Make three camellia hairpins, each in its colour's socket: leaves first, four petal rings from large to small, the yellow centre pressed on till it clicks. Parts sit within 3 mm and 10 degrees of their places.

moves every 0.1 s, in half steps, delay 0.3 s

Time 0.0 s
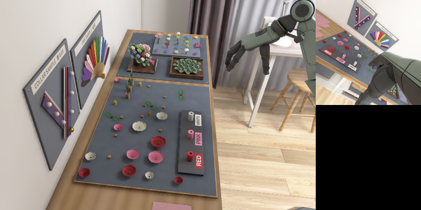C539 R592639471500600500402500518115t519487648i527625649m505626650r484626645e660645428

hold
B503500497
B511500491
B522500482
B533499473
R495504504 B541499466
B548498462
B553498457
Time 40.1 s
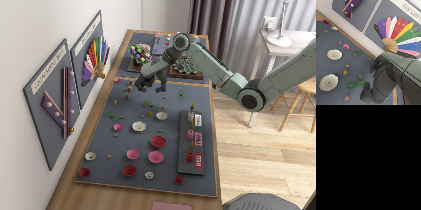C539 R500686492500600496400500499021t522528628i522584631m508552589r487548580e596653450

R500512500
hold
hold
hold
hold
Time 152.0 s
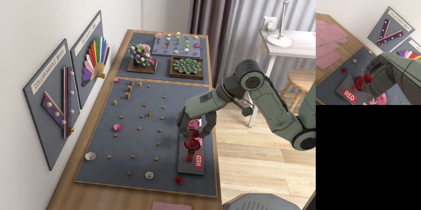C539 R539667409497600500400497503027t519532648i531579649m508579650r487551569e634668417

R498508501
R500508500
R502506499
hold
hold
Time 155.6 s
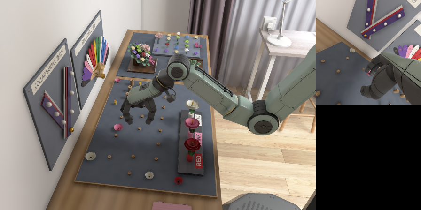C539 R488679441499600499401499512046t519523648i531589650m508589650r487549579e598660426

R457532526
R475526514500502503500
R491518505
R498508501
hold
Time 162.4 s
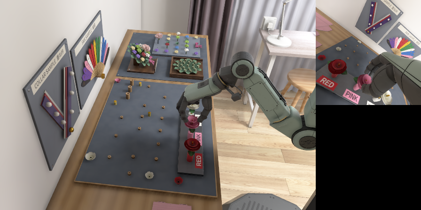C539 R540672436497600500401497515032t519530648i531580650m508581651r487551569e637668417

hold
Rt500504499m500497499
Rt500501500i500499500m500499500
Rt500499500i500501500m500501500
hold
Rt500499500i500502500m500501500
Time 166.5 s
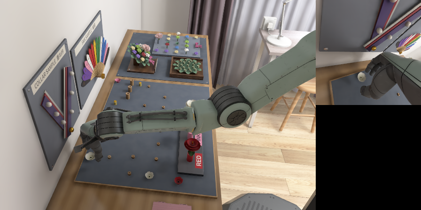C539 R453689409498600504447496584047t520523649i531589650m508590650r487548580e559629401

R500500500
hold
hold
R489506506
R477514510
R480522510
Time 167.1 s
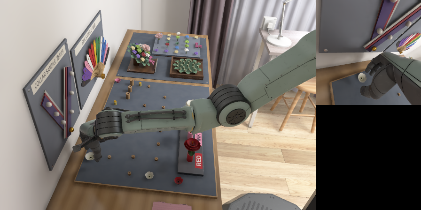C539 R452689409498600503447496585047t520523649i531589650m508590650r487548580e558628401

R489530506
R494528502
R498518501
R500508500
hold
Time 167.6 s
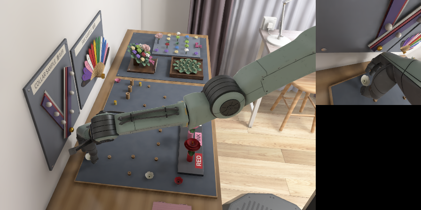C539 R448695411498600503447496585047t520523649i531589650m508590650r487548580e552620401

hold
Rt500502500i500498500m500498500
Rt500505500i500495500m500495500
Rt500508500i500492500m500492500
Rt500510500i500490500m500490500
Rt500499500i500499500m500499500
Rt500503499i499500499m500499499r500500499
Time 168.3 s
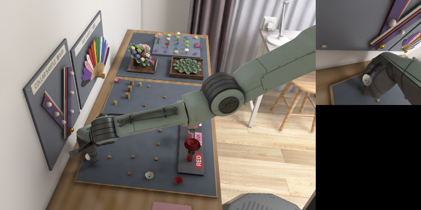C539 R448697411498600503447496585043t520525649i531587650m508588650r487548580e551618401

Rt500506498i499500499r500500496
Ri500497500m500497499
Rt500505499i500497500r500500496
Rr500500497
Ri499497499r500500497
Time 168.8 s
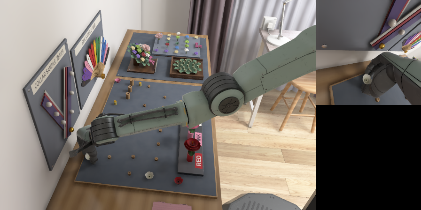C539 R448697411498600503447496585033t520530648i530582649m508583650r487548578e551618401

R501498502r500501497
R505490504
R513480507500498500500r500501497
R517474509500496500500
R527478515500494500500
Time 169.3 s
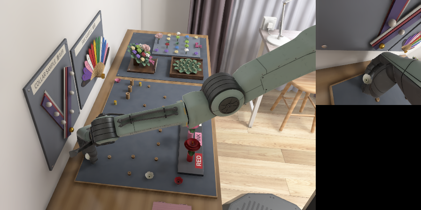C539 R448697411498600503447496585032t520530648i530581650m508582650r487549573e551618401

R533482520500494500500r500501499
R537486522500494500500
R536484520502494499500
R543484523502492499500
R553482530500490500500
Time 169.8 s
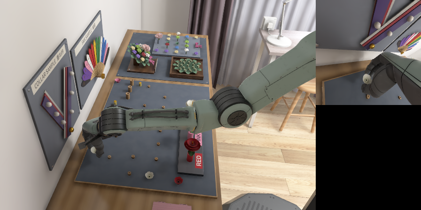C539 R454691415497600503444496583032t520530648i530581650m508582650r487550569e562633404

R561480533500490500500
R568478539500490500500
R573478542500488497500
R580476544500488497500
R584474546500486500500
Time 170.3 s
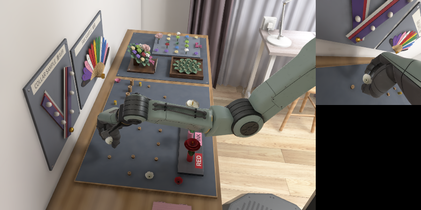C539 R468686422496600503437495578032t520530648i530581650m508582650r487551569e576647410

R588474551500486500500
R588474551500486497500
R586474549500486497500
R588474548500486497500
R588474548500486497500
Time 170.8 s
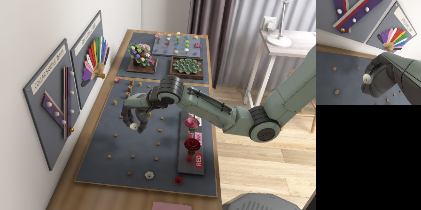C539 R490679434495600503428495569032t520530648i530581650m508582650r487551569e596659416

R586474549499486498500
R585474551499486498500
R586474549500486497500
R585474548502486499500
R581476546502486499500
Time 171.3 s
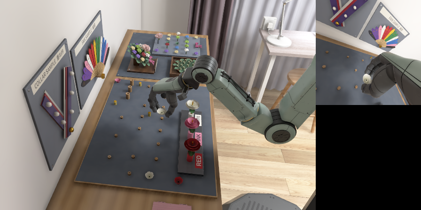C539 R514671448495600502419495559032t520530648i530581650m508582650r487551569e613665421

R573478542499488498500
R557482534499490498500
R540488525500494497500
R525494516500496497500
R513496507
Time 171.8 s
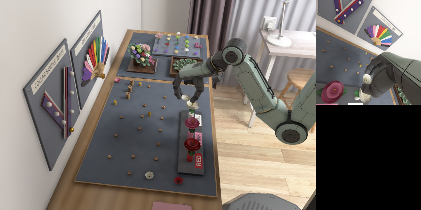C539 R537664460495600502412495547032t520530648i530581650m508582650r487551569e626668423

hold
hold
hold
hold
hold
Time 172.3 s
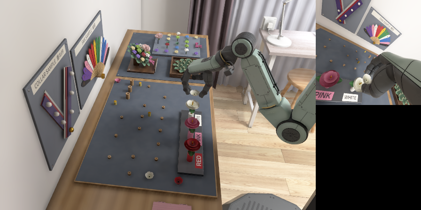C539 R544662464496600502410496544032t520530648i530581650m508582650r487551569e627668424

R502510499
R500520497
R499528496
R499532498
R498526501
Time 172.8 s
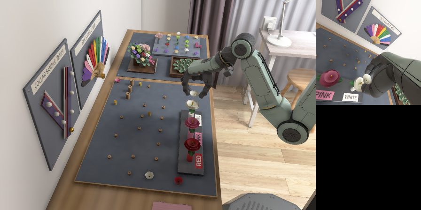C539 R544663464496600502410496544032t520530648i530581650m508582650r487551569e628668423

R498514504
R498510504
R500512503
R500514500
R502512499
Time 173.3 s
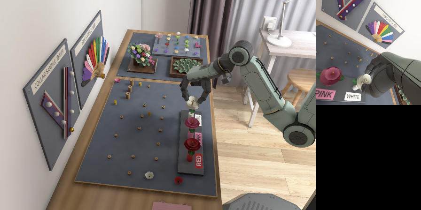C539 R543670464496600502410496544032t520530648i530581650m508582650r487551569e632668421

R502508499
hold
hold
hold
Rt500502500i500499500m500498500
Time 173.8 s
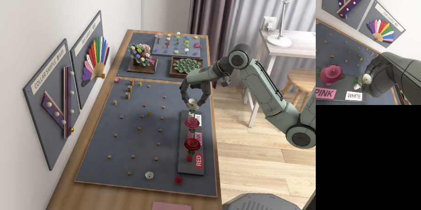C539 R544673464496600502410496544032t520530648i530581650m508582650r487551569e634668419

Rt500501500i500499500m500499500
Rt500499500i500501500m500501500
Ri500501500
Rt500499500i500502500m500502500
Rt500499500m500502500
Rt500498500i500502500m500503500
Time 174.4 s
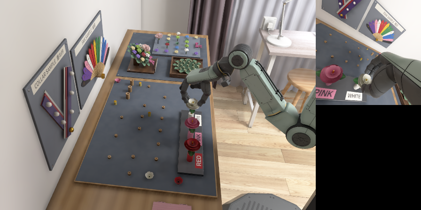C539 R544673464496600502410496544035t519529648i530582650m508583650r487551569e634668419

Ri500503500r500499503
Rt500498500r500499506
Rt500498500i500502500r500498507
R495490504r500499506
R487474510501500502500r500499504
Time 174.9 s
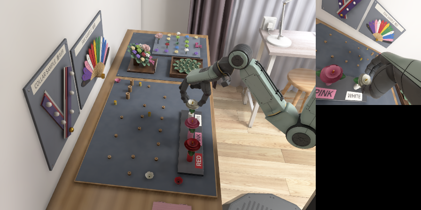C539 R544673464496600502410496544040t519527648i531586650m508587650r487550571e634668419

R470468526r500500503
R445476550502500503500
R429484565501500504500
R424488569501500504500
R424488572504500505500
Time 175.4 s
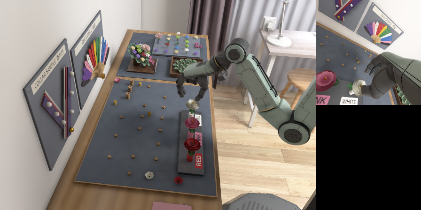C539 R539667468495600503410494544042t519525648i531587650m508587650r487548579e629668423

R425490570504500505500
R424492569502500506500
R423492570503500508500
R423492570
R423492570504502505500
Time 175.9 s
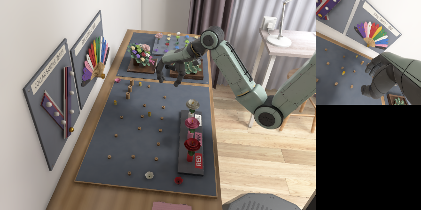C539 R517664488492600504410491543042t519525648i531587650m508587650r487548579e610663436

R423492570503502508500
R423492570503500508500
R423492570503500508500
R425492570505500506500
R427492569505502506500
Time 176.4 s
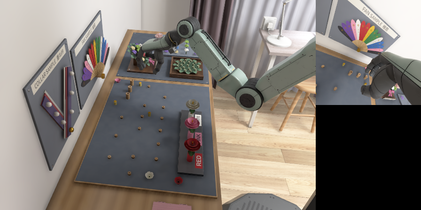C539 R496662507488599505411487543042t519525648i531587650m508587650r487548579e594653449

R427492566503502508500
R434494559
R446496547504500505500
R461496535504500505500
R478498520
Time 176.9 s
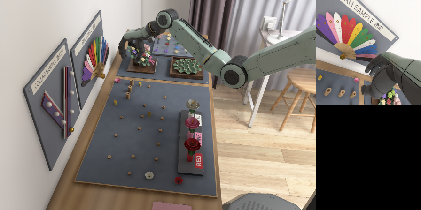C539 R475660526484598507412482543042t519525648i531587650m508587650r487548579e580637462

R487498510
R495500504
hold
hold
hold
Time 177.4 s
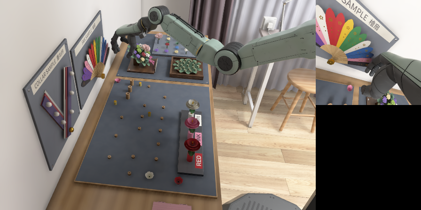C539 R467659533482598508412480543042t519525648i531587650m508587650r487548579e573627468

R500504500
R500514500e502516499
R500528500e502534499
R500542500e502546499
R500550500e502548499
R500554500e503548498
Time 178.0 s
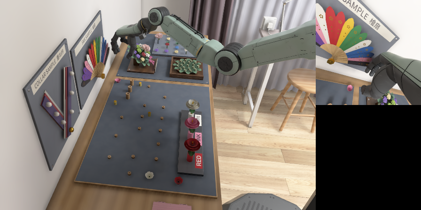C539 R467660533481598509412480543042t519525648i531587650m508587650r487548579e573628468

R500552500e502546499
R500546500e502546499
R500542500e502544499
R500540500e502544499
R500540500e502544499
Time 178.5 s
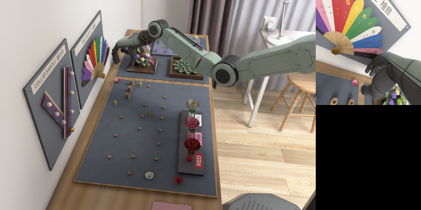C539 R467674533482598509412480543042t519525648i531587650m508587650r487548579e573641468

R500536500e500542500
R500524500e500536500
R500510500
hold
hold
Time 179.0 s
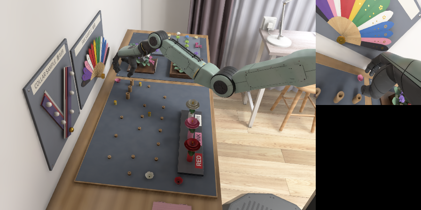C539 R467686533482598509412480543042t519525648i531587650m508587650r487548579e573653468

hold
hold
R490508500t500501500i500499500m500499500
R480512500t501502500
R476514501t501506499i500497499m500497499r500500497
